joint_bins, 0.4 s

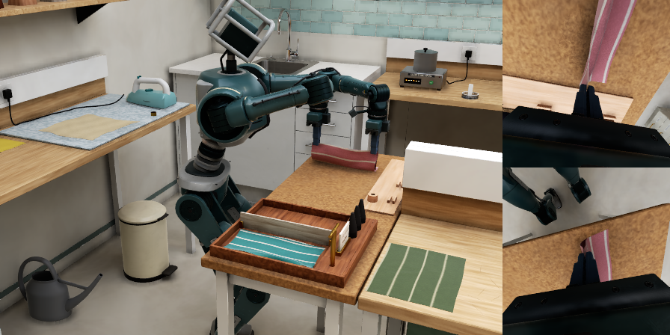R joints 108 1 -100 100 -73 78 -67, 334 79 964, 0 -1 -100, 29 96 -1, 2. L joints 94 8 -89 64 -88 93 -141, 543 15 965, 0 0 -100, 29 96 0, 2. Torso joints 361. Base. Camera 439 -1935 1642, -16 92 -36, 99 17 0

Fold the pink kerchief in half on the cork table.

122 147 109 161 110 109 140 10 115 109 121 121 120 115 139 11 128 128 128 128
